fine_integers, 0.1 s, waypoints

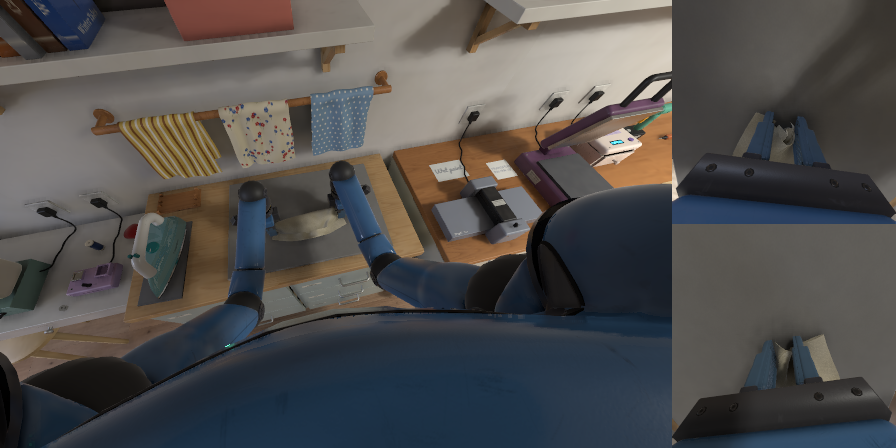R 540 -137 880, 0 0 -100, -100 -5 0, 25. L 525 130 879, 0 0 -100, 100 5 0, 29. Base. Camera 94 -15 1629, 47 -11 -88, -23 -97 0
53992,-13732,87953,-22753,21604,-33,2541,52514,12990,87902,21640,22752,20,2905,0,0,0

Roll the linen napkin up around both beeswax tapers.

53927,-13557,87967,-22823,21555,77,2115,52495,12799,87913,21678,22800,-25,2315,-4,-19,0
